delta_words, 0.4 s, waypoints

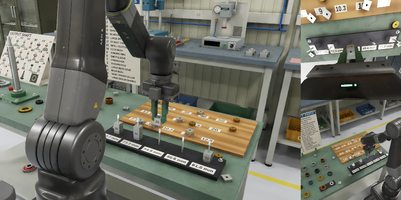R 37 362 764, 0 100 0, 86 0 -51, 24. Base. Camera 468, 1 37 93, 100 -2 0

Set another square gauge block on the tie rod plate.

R right 4 down 5 near 3 ccw 1 close 24 B500500500
